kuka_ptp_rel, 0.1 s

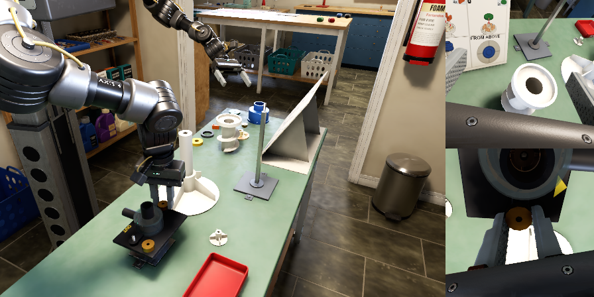R joints 47 43 -81 87 -65 -29 35, 428 -325 845, 0 0 -100, -100 0 0, 26. L joints 23 50 -48 90 -23 11 -128, 549 246 985, 53 -74 -41, -76 -63 17, 110. Torso joints 939. Base. Camera 649 -891 1356, -11 86 -51, 99 14 2

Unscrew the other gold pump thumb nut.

R: PTP_REL {A1 1.26, A2 0.09, A3 -2.37, A4 0.45, A5 1.07, A6 0.66, A7 -10.88}
R: GRIP(15.9)
